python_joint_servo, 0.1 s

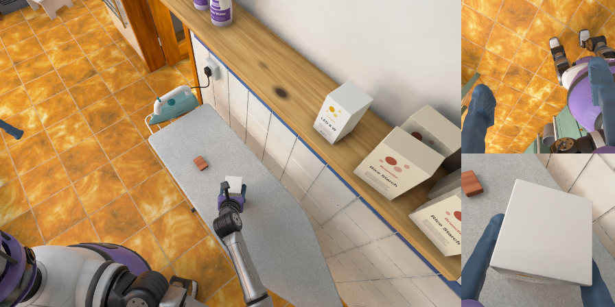R joints 121 108 -127 135 -132 46 39, 435 -429 1067, 79 4 -61, 5 -100 0, 63. L joints -23 142 53 91 138 -103 41, 409 260 1366, 0 0 -100, 0 -100 0, 100. Torso joints 310. Camera 97 -489 2010, 45 9 -89, 14 -99 -2
right.servo_j([2.107, 1.876, -2.217, 2.352, -2.299, 0.810, 0.688])
right.gripper.move(0.063)
left.servo_j([-0.402, 2.475, 0.932, 1.580, 2.408, -1.790, 0.710])
left.gripper.move(0.100)
torso.move(0.310)

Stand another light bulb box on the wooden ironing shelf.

right.servo_j([2.107, 1.876, -2.206, 2.354, -2.288, 0.818, 0.682])
right.gripper.move(0.057)
